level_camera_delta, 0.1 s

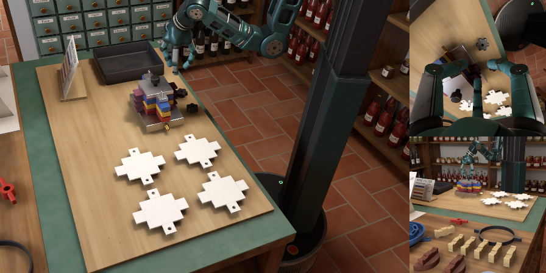R -51 706 1172, -1 100 0, 82 0 -57, 43, tips 0 -30 152, 26 15 152, -26 15 152. Base. Camera 856, 4 65 76, 100 -6 0

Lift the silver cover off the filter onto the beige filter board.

R479468473500500499501t500500500i500500500m500500500 B500500500
